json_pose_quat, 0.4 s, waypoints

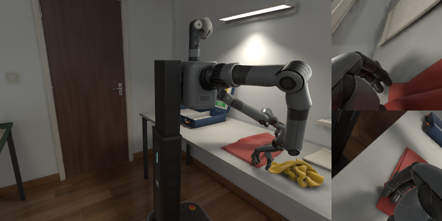R 309 -304 25, -1 0 -100, -22 98 1, 47, tips 16 15 124, 26 78 125, 6 79 124, -15 78 121. L 718 -98 26, 27 5 -96, -67 73 -15, 46, tips 17 -16 124, 26 -79 124, 6 -78 124, -15 -78 121. Base. Camera -474 -986 561, 33 91 -26, 94 -34 0
{"right": {"position": [0.309, -0.304, 0.025], "rotation": [0.006, 0.109, -0.994, -0.002], "gripper": 0.047, "thumb": [0.016, 0.015, 0.124], "index": [0.026, 0.078, 0.125], "middle": [0.006, 0.079, 0.124], "ring": [-0.015, 0.078, 0.121]}, "left": {"position": [0.718, -0.098, 0.026], "rotation": [0.137, -0.368, 0.919, -0.029], "gripper": 0.046, "thumb": [0.017, -0.016, 0.124], "index": [0.026, -0.079, 0.124], "middle": [0.006, -0.078, 0.124], "ring": [-0.015, -0.078, 0.121]}, "base": [0.000, 0.000, 0.000]}

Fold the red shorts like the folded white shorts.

{"right": {"position": [0.310, -0.307, 0.024], "gripper": 0.048, "thumb": [0.016, 0.014, 0.124], "index": [0.026, 0.079, 0.124], "middle": [0.006, 0.080, 0.125]}, "left": {"position": [0.716, -0.100, 0.020], "rotation": [0.136, -0.367, 0.920, -0.031], "gripper": 0.045, "thumb": [0.018, -0.017, 0.124], "middle": [0.006, -0.079, 0.124], "ring": [-0.015, -0.079, 0.121]}}
